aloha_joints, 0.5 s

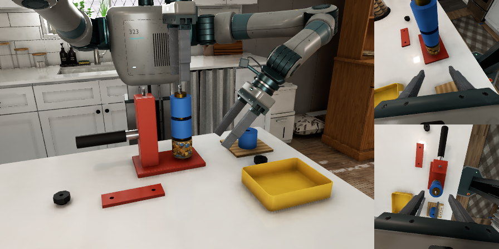R joints 109 12 -88 92 109 -95 -14, 558 34 250, 0 0 -100, -100 -9 0, 80. L joints 98 51 -111 107 -58 48 125, 566 150 62, -5 -61 -79, -100 8 0, 80. Torso joints 726. Base. Camera 1287 -101 388, -92 19 -35, 21 98 -2
[1.711, 0.895, -1.932, 1.871, -1.010, 0.842, 2.177, 0.63, 1.904, 0.202, -1.529, 1.604, 1.897, -1.667, -0.242, 0.62, 0.726, 0.000, 0.000, 0.000]

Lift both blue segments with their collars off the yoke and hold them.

[1.711, 0.895, -1.932, 1.872, -1.011, 0.841, 2.177, 0.63, 1.813, 0.215, -1.577, 1.666, 1.805, -1.594, -0.213, 0.62, 0.726, 0.000, 0.000, 0.000]
